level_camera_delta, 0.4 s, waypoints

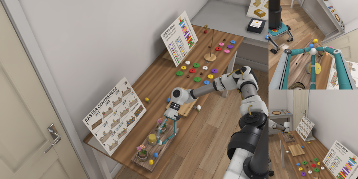R 24 1274 837, -45 62 -64, -89 -25 38, 24, tips 0 -18 199, 16 9 200, -16 9 200. Base. Camera 1388, -7 70 71, 100 10 0

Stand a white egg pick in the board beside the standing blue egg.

R501534497496504497485t500505499i493496498m508495497 B500500500
